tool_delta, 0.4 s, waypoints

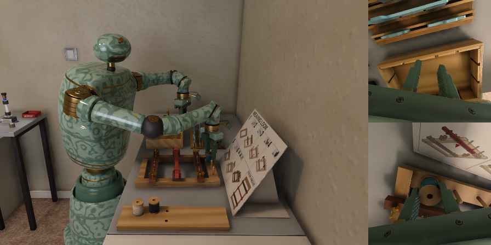R 125 544 1139, -1 100 0, 54 0 -84, 36. L -4 475 1452, 0 100 0, -45 0 -89, 30. Base. Camera 602, 0 32 95, 100 -1 0

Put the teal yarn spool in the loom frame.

R500499503500500500490 L500500500 B500500500
